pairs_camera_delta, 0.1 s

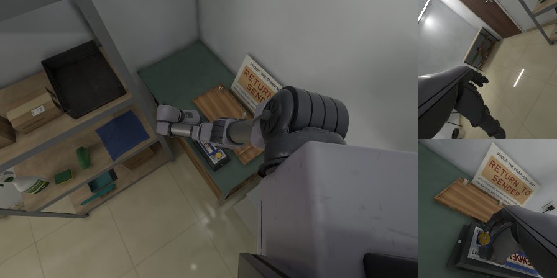R -87 -87 1018, 4 39 92, 92 -37 12, 34, tips 14 23 124, 23 74 125, 5 72 125, -12 42 59, -27 39 54. L -150 630 616, -3 69 72, 96 -18 22, 96, tips 15 12 123, 26 -105 124, 5 -106 125, -16 -106 122, -40 -102 103. Base. Head -83 66. Camera 1751, 0 -41 -91

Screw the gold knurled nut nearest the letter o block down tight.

R: position x=+0 y=-3 z=-4 grip=+1 thumb thumb_x=+0 thumb_y=-1 thumb_z=+0 index index_x=+0 index_y=-2 index_z=+0 middle middle_x=+0 middle_y=+1 middle_z=+0 ring ring_x=+0 ring_y=-1 ring_z=+4 little little_x=+0 little_y=-1 little_z=+5 | L: position x=+0 y=+0 z=+0 thumb thumb_x=+0 thumb_y=+0 thumb_z=+0 ring ring_x=+0 ring_y=+0 ring_z=+0 | base forward=+0 left=+0 turn_left=+0.0
